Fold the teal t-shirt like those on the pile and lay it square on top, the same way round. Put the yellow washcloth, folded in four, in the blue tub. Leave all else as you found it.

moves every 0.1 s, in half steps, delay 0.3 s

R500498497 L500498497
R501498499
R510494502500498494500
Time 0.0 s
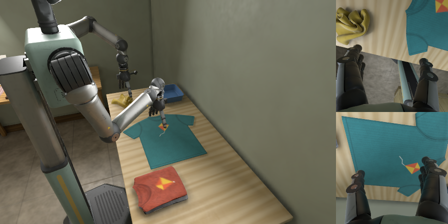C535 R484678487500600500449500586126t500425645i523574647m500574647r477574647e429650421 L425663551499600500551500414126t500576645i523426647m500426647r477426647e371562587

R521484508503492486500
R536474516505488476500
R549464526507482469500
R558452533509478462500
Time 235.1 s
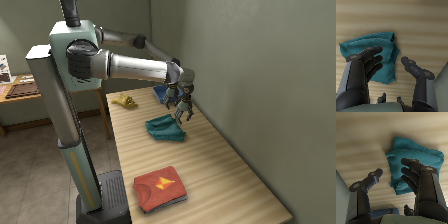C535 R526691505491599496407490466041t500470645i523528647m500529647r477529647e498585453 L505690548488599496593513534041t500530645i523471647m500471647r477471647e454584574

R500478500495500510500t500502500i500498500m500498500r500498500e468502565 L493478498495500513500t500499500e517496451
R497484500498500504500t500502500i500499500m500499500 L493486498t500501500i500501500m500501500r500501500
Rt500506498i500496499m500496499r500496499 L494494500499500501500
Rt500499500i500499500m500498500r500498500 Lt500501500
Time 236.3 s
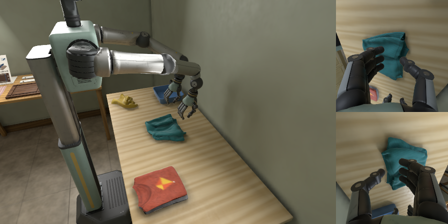C535 R527685505476597491409475467032t500474645i523524646m500524646r477524646e493583466 L504683547471595489589531533035t500527645i523474646m500474647r477474646e458580564

hold
L496500498
R494504497e492514512 L496506498e503512483
R494518497e492528512 L496518498e505526485
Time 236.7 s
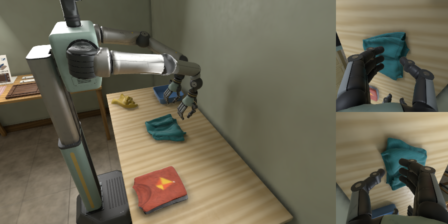C535 R527685505476597491409475467032t500474645i523524646m500524646r477524646e493583465 L503682547471595489589531533035t500527645i523474646m500474647r477474646e458579564

R493534495e492540512 L496532498e503540486
R494544497e488550517 L494544500e503548483
R494542497e488548517 L494542500e503546483
R493532498e494538511 L494532500e502538487
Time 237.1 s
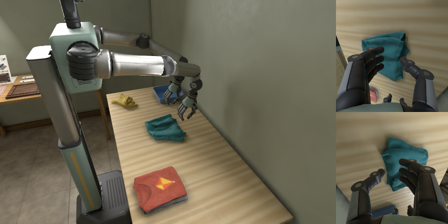C535 R527689504476597491409475467032t500474645i523524646m500524646r477524646e493587466 L503687547471595489589531533035t500527645i523474646m500474647r477474646e458584563

R494524497e497532508 L496526498e503534489
R493526495e497536508 L496528498e503534489
R493528495e494538508 L494530500e503538492
R494530497e495538510 L494528500e502536490
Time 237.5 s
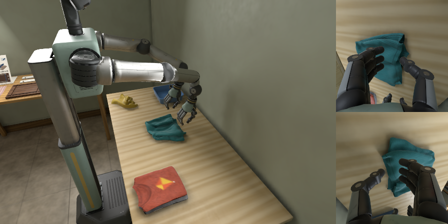C535 R527697505476597491409475467032t500474645i523524646m500524646r477524646e492595467 L503695547471595489589531533035t500527645i523474646m500474647r477474646e458592563

R494530497e495538510 L494530500e503536489
R494528497e495536510 L496528498e503536489
R496528496e495536510 L496530498e503536489
R494528497e497536508 L494530500e503536489
